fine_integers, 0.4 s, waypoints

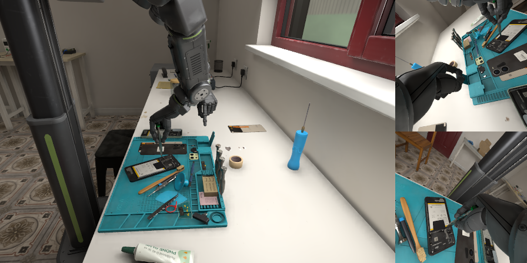R 245 -259 847, -5 -2 -100, -87 48 3, 1, tips 11 32 104, 20 47 106, 5 45 105, -8 34 52, -18 34 47. L 421 -119 842, -6 0 -100, -13 99 1, 0, tips 28 -65 79, 24 -89 104, 5 -33 54, -8 -32 49, -18 -31 46. Base. Camera 189 -866 1180, 24 86 -45, 96 -26 2
24474,-25935,84655,15665,-26578,-103,94,1116,3248,10446,2047,4724,10564,471,4479,10472,-787,3384,5208,-1815,3363,4685,42106,-11931,84195,1948,-30788,-105,0,2769,-6517,7911,2361,-8915,10421,463,-3338,5369,-790,-3174,4938,-1823,-3130,4620,0,0,0

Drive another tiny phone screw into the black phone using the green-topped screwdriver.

24618,-25898,84642,24392,-18811,304,0,1198,3616,10347,1955,4371,10470,476,4409,10446,-792,3387,5200,-1800,3366,4677,42080,-11935,84217,1948,-30787,-89,0,2774,-6530,7892,2399,-9231,10228,460,-3340,5360,-791,-3177,4930,-1807,-3134,4612,-2,0,-2
